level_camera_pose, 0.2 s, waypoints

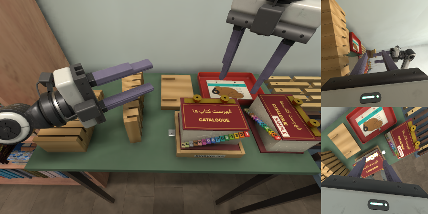R 186 233 279, 0 100 0, 77 0 -64, 66. L -32 224 278, 87 0 49, 0 -100 0, 56. Base. Head 0 50. Camera 420, 0 77 64, 100 0 0
R546558320500600500577500436066 L492556320587500549500400500056 B500500500 E500500

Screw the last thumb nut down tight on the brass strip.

R555553316500600499577499436073
